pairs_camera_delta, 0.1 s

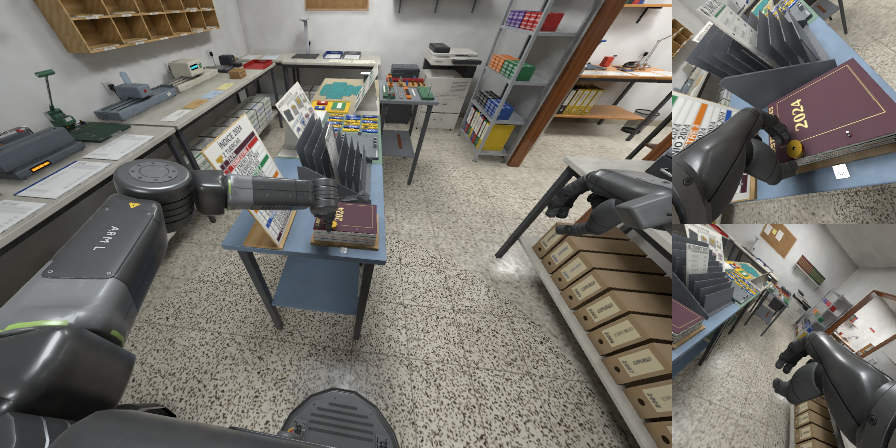R 374 -7 370, 6 42 90, 15 -90 41, 14, tips 15 32 124, 23 61 125, 6 62 126, -10 40 66, -22 39 59. L -25 -3 736, 0 70 71, 10 71 -70, 33, tips 15 -22 124, 24 -71 125, 6 -71 125, -10 -40 66, -21 -39 60. Base. Head 8 45. Camera 601, 0 -70 -71

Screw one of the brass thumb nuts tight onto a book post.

R: position x=+0 y=+1 z=+1 rotation rx=-0.1 ry=-0.1 rz=+0.1 grip=+1 thumb thumb_x=+0 thumb_y=+0 thumb_z=+0 index index_x=+0 index_y=+0 index_z=+0 middle middle_x=+0 middle_y=+0 middle_z=-1 ring ring_x=+0 ring_y=+0 ring_z=+0 little little_x=+0 little_y=+0 little_z=+0 | L: position x=+13 y=+2 z=-1 rotation rx=+0.0 ry=-0.7 rz=-0.7 grip=-1 thumb thumb_x=-1 thumb_y=-1 thumb_z=+0 index index_x=+0 index_y=+1 index_z=+0 middle middle_x=+0 middle_y=+0 middle_z=+0 ring ring_x=+0 ring_y=+0 ring_z=-1 little little_x=+0 little_y=+0 little_z=+0 | base forward=+0 left=+0 turn_left=+0.0
